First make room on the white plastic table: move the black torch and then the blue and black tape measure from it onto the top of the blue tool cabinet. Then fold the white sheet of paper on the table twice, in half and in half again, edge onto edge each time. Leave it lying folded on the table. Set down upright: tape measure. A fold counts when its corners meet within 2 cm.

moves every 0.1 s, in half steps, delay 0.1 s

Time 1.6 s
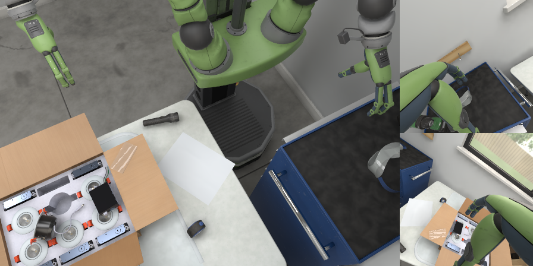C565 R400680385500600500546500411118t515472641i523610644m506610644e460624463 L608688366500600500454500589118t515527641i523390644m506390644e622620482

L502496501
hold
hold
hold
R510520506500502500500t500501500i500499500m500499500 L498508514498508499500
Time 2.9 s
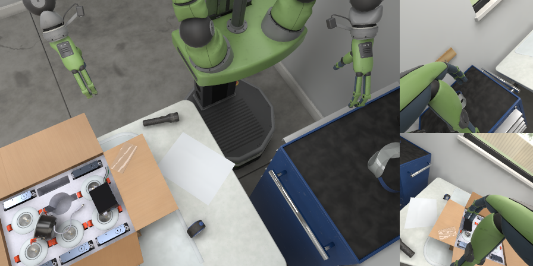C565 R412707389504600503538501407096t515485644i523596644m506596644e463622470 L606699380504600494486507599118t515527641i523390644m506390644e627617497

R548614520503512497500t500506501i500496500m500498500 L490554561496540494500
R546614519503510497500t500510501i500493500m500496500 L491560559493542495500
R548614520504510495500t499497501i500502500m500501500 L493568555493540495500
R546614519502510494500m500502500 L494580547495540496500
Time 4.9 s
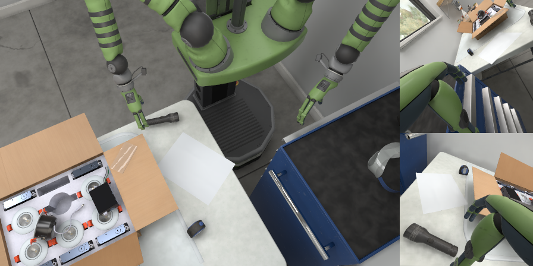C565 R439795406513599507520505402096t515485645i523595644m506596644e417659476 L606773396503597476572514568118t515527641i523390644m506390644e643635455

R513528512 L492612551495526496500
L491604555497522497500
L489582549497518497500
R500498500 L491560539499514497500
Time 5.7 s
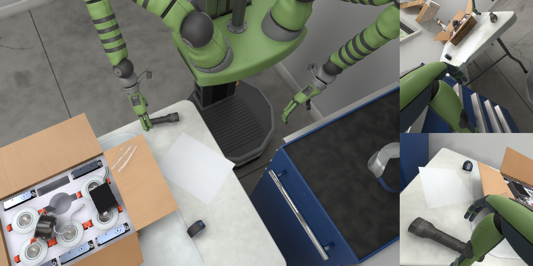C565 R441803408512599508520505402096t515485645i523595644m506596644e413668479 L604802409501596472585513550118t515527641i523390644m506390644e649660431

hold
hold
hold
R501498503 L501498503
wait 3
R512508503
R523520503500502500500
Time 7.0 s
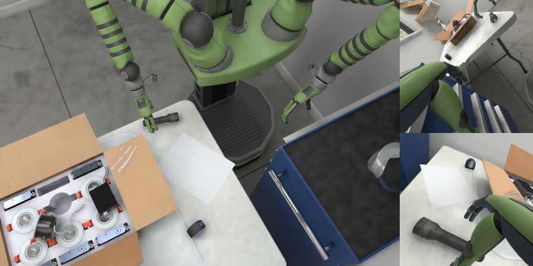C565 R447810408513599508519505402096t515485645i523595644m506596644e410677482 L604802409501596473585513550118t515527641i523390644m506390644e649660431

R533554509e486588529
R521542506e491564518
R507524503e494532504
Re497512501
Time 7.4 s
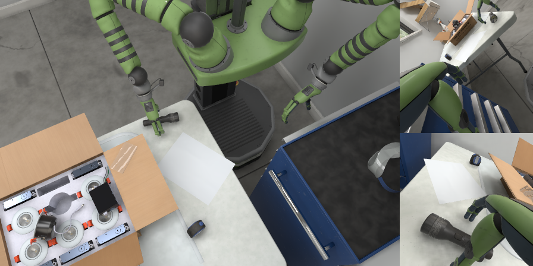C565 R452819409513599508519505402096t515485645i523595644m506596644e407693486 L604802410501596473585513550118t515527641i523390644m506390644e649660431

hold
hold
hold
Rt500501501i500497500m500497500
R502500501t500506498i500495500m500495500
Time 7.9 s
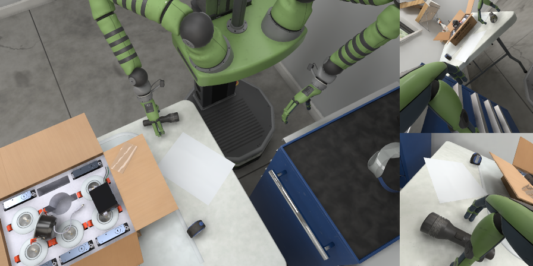C565 R452820409513599508519505402096t515485645i523595644m506596644e406694486 L604802409501596473585513550118t515527641i523390644m506390644e649660431

R502502501t500506498i500495500m500495500
R502508501i500495500m500495500
R499510502t500499499i500495500m500495500
R499512502t500502497i500495500m500495500
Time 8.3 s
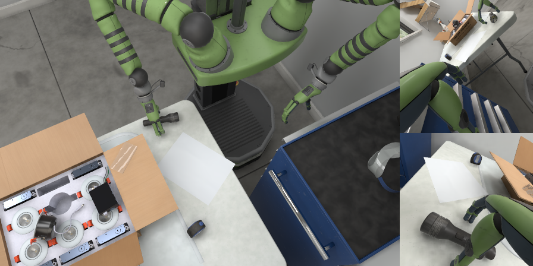C565 R452821409513599507519505402087t515487646i523589644m506589643e406695487 L604802409501596473585513550118t515527641i523390644m506390644e649660431

R501498503t500504499i500495500m500495501
R500496504t500504501i500495500
Rt500505501i500495500m500495501
Ri500495500m500495500
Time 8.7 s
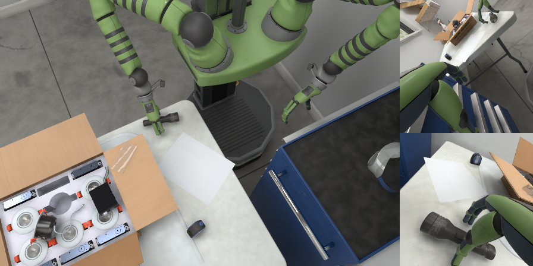C565 R452821409512599507519505402076t515492644i523582644m506584644e406695487 L604802409501596473585513550118t515527641i523390644m506390644e649660431

Rt500503500i500495500m500495500
Rt500505501i500495500m500495500
Rt500505501i500495500m500495500
Rt500505501i500495500m500495500
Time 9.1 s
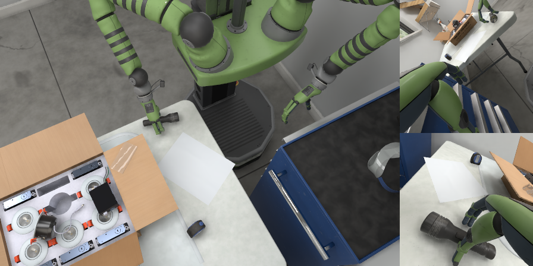C565 R452821409513599508519505402064t515498645i523576644m506578644e406695487 L604802409501596473585513550118t515527641i523390644m506390644e649660431

R499496502500502500500t500505501i500495500m500495500
R501494503t500505501i500495500m500495500
Rt499505501i500495500m500495500
Rt499504500i500495500m500495500
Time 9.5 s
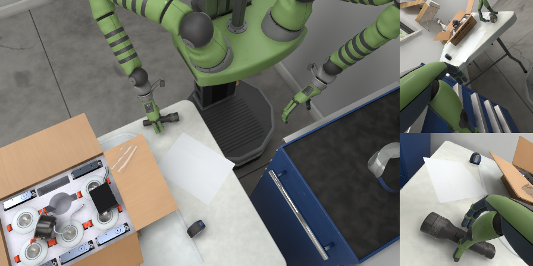C565 R452820409513599508518505402051t515504646i523569644m506571644e406695487 L604802409501596473585513550118t515527641i523390644m506390644e649660431

Rt500504500i500495500m500495500
Rt500504500i500495500m500495500
Rt500499500i500495500m500495500
Rt500498500i500495500m500495500
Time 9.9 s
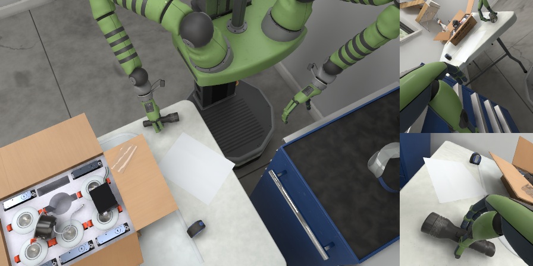C565 R452820410513599508518505402040t515509646i523562644m506565644e407695487 L604802409501596473585513550118t515527641i523390644m506390644e649660431

Ri500495500m500495500
Ri500495500m500495500
Ri500495500m500495500
Ri500501500m500495500
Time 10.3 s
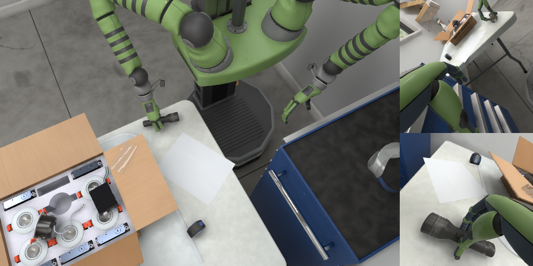C565 R452820409513599508518505402036t515507646i523556644m506558644e407695487 L604802409501596473585513550118t515527641i523390644m506390644e649660431

Ri500502500m500495500
Rm500495500
Rt500509501i499492497m500498498
Rt501521502i498486495m500496497
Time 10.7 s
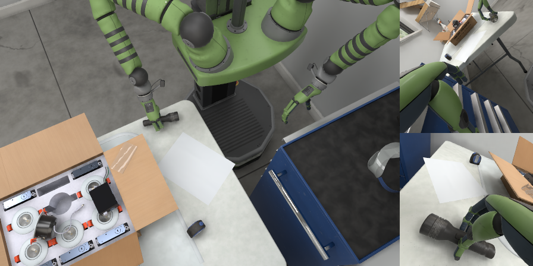C565 R452820410513599508518505402035t515506646i523557644m506554645e407695487 L604802409501596473585513550118t515527641i523390644m506390644e649660431

R500500500t501529502i497483493m500493495
Rm500491495
Rt502525501i497482493m499488495
R491488501
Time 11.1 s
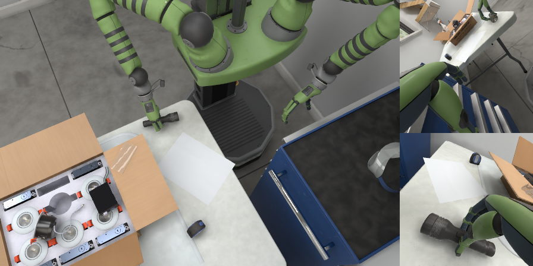C565 R452820409513599508518505402028t514512647i522555644m507556644e407695487 L604802409501596473585513550118t515527641i523390644m506390644e649660431

R476468501
R459444501
R452422502
R451408499
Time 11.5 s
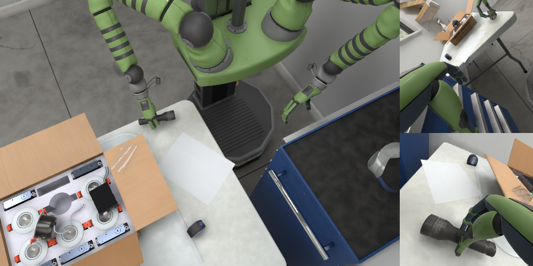C565 R447814409513599508518505402028t514512647i522555644m506555645e408687485 L604802409501596473585513550118t515527641i523390644m506390644e649660431

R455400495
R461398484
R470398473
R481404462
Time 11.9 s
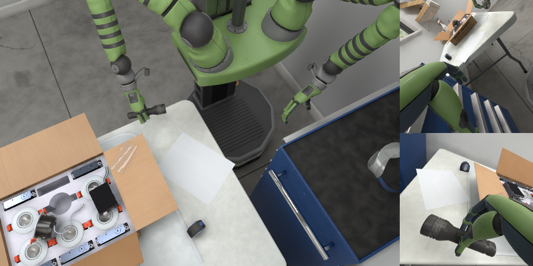C565 R438796408513599508518505402028t514512647i522555644m506555645e416663479 L604802409501596473585513550118t515527641i523390644m506390644e649660431

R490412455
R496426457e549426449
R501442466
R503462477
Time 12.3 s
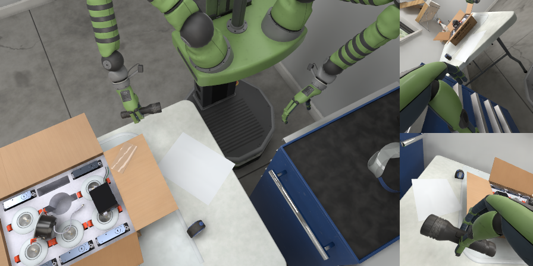C565 R436781400513599508518506402028t514512647i522555644m506555645e426645470 L604802409501596473585513550118t515527641i523390644m506390644e649660431

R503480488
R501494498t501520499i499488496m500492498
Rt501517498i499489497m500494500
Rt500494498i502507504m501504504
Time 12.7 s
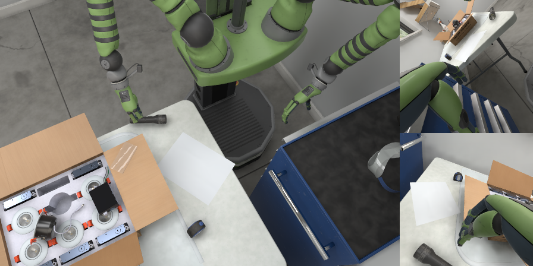C565 R437777397513599508518505402000t515531648i522541640m505542640e430641466 L604802409501596473585513550118t515527641i523390644m506390644e649660431

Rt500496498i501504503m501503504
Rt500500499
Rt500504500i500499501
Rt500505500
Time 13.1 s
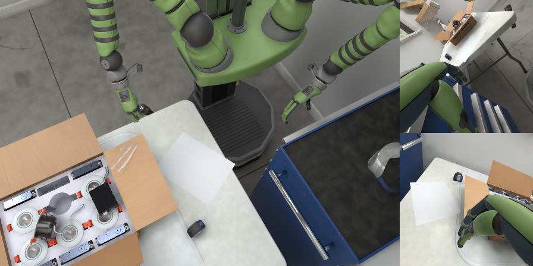C565 R437778397513599508518505402001t515528646i523545644m506545644e430641467 L604802409501596473585513550118t515527641i523390644m506390644e649660431

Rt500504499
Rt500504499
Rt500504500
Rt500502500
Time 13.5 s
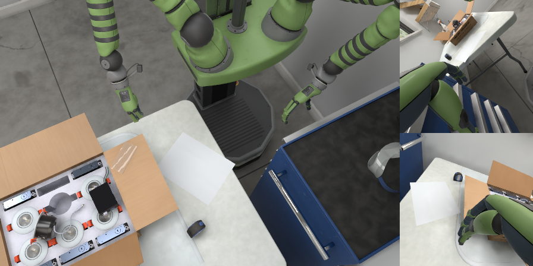C565 R437778397513599508518505402000t515533646i523545644m506545644e430641467 L604802409501596473585513550118t515527641i523390644m506390644e649660431

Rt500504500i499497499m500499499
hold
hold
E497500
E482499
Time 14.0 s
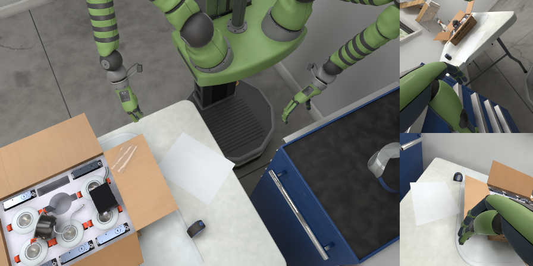C565 R437778397513599508518505402000t515533646i523544644m507544644e430641467 L604802409501596473585513550118t515527641i523390644m506390644e649660431

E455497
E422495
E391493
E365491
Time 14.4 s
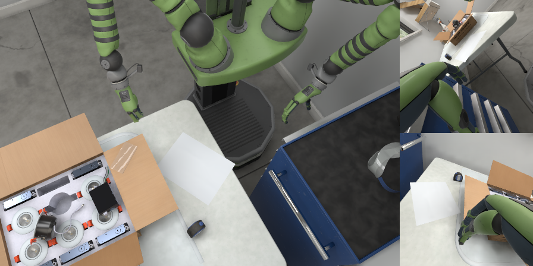C565 R437778397513599508518505402000t515533646i523544644m507544644e430641467 L604802409501596473585513550118t515527641i523390644m506390644e649660431

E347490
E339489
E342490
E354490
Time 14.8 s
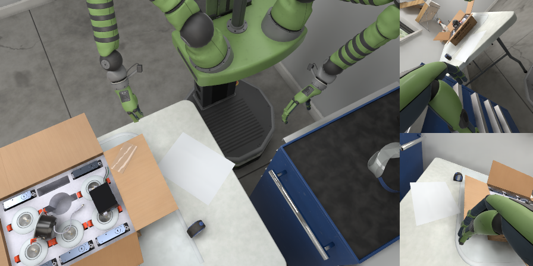C565 R437778397513599508518505402000t515533646i523544644m507544644e430641467 L604802409501596473585513550118t515527641i523390644m506390644e649660431

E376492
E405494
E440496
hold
